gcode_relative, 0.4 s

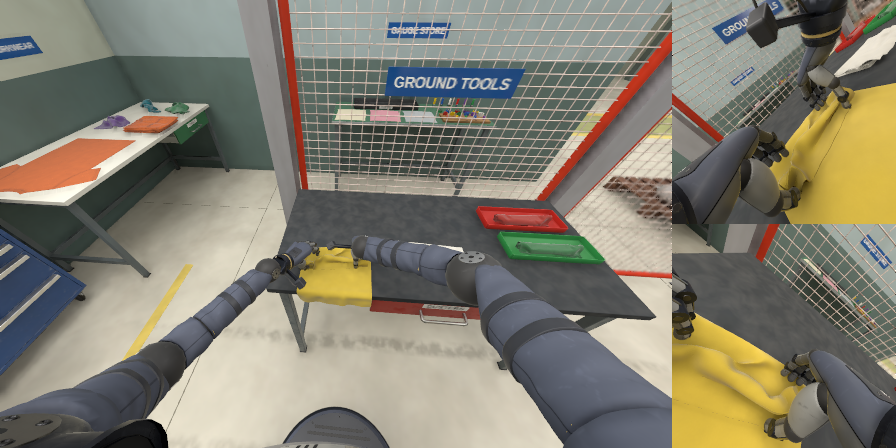R 665 -25 867, 2 0 -100, 100 -1 2, 63, tips 15 8 125, 21 86 126, 4 86 126, -13 86 122, -28 90 109. L 629 144 877, 36 -19 -91, -80 44 -40, 45, tips 15 -16 124, 21 -77 125, 4 -77 125, -13 -77 122, -28 -79 109. Base. Head 5 45. Camera 130 7 1579, 70 6 -71, 9 -100 0

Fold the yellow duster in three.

T1 G91 G1 X7.3 Y0.3 Z-0.1 A-0.1 B0.5 C-0.1 S96.0
T1 M100 (thumb) 0.5 -12.9 -2.7
T1 M100 (index) 0.0 9.7 -1.6
T1 M100 (middle) -0.1 11.6 -0.4
T1 M100 (ring) -0.1 13.0 0.5
T1 M100 (little) -0.7 7.7 -4.0
T2 G91 G1 X0.0 Y0.0 Z0.0 A0.0 B0.0 C0.0 S46.7
T2 M100 (thumb) 0.1 -0.9 1.0
